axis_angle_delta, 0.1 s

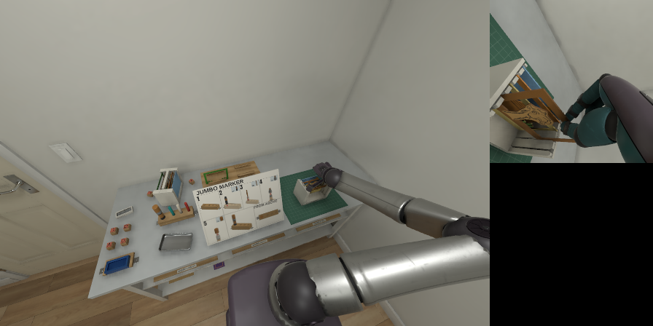R 510 -342 199, 16 -50 -85, 99 14 10, 0, tips 15 40 124, 16 53 126, 7 44 67, -10 41 61, -21 39 56. Base. Camera 22 139 857, 70 -11 -70, -15 -99 0

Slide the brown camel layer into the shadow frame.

position: 0.0 0.0 -4.2; rotation: -0.64 -0.77 -0.01 0.1; thumb: 0.1 0.5 -0.1; index: 0.1 -0.6 -0.2; middle: 0.0 0.0 0.0; ring: 0.0 0.0 -0.1; little: 0.1 0.0 0.0
base: 0.0 0.0 0.0
